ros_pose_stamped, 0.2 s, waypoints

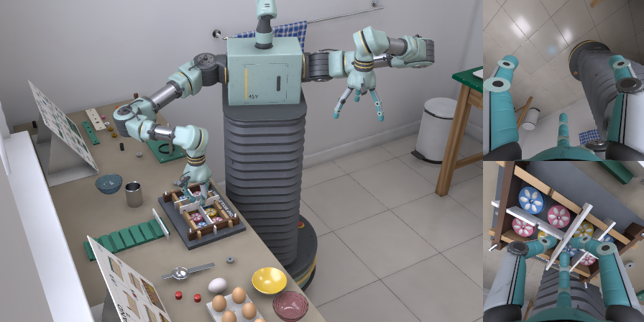R 450 -246 74, 4 1 -100, -90 -42 -4, 25, tips 0 -22 146, 17 12 145, -16 11 146. L 358 289 354, 0 0 -100, 34 -94 0, 142, tips 0 82 147, 71 -41 147, -71 -41 147. Base. Camera 1874 -145 1200, -83 3 -56, 4 100 -1
right_pose: {position: {x: 0.4496, y: -0.2462, z: 0.0740}, orientation: {x: -0.844, y: 0.537, z: -0.015, w: 0.017}}
right_gripper: {position: 0.0251}
right_thumb: {thumb_x: 0.0000, thumb_y: -0.0218, thumb_z: 0.1464}
right_index: {index_x: 0.0168, index_y: 0.0117, index_z: 0.1454}
right_middle: {middle_x: -0.0157, middle_y: 0.0113, middle_z: 0.1458}
left_pose: {position: {x: 0.3576, y: 0.2888, z: 0.3545}, orientation: {x: -0.985, y: -0.172, z: 0.001, w: 0.001}}
left_gripper: {position: 0.1421}
left_thumb: {thumb_x: 0.0000, thumb_y: 0.0820, thumb_z: 0.1466}
left_index: {index_x: 0.0711, index_y: -0.0410, index_z: 0.1465}
left_middle: {middle_x: -0.0711, middle_y: -0.0410, middle_z: 0.1465}
base: {forward: 0.0000, left: 0.0000, turn_left: 0.000}

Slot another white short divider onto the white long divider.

right_pose: {position: {x: 0.4628, y: -0.2411, z: 0.0828}, orientation: {x: -0.844, y: 0.537, z: -0.014, w: 0.017}}
right_gripper: {position: 0.0389}
right_thumb: {thumb_x: 0.0000, thumb_y: -0.0273, thumb_z: 0.1462}
right_index: {index_x: 0.0235, index_y: 0.0139, index_z: 0.1468}
right_middle: {middle_x: -0.0228, middle_y: 0.0140, middle_z: 0.1462}
left_pose: {position: {x: 0.3572, y: 0.2892, z: 0.3544}, orientation: {x: -0.985, y: -0.173, z: 0.001, w: 0.000}}
base: {forward: 0.0004, left: 0.0003, turn_left: 0.000}
